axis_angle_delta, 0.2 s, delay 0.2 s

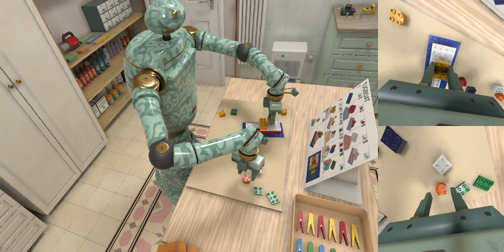R 495 -326 59, 1 1 -100, 95 -30 1, 46. L 548 -9 90, 0 -1 -100, 21 -98 1, 30. Base. Camera 559 -859 834, -34 65 -68, 93 36 -13

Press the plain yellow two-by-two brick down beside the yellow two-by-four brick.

right position: 0.1 0.0 0.0; rotation: -0.98 0.03 0.21 0.1
left position: -0.1 -0.1 -0.6; rotation: 0.44 -0.76 0.48 1.0; gripper: 0.0
base: 0.0 0.0 0.0
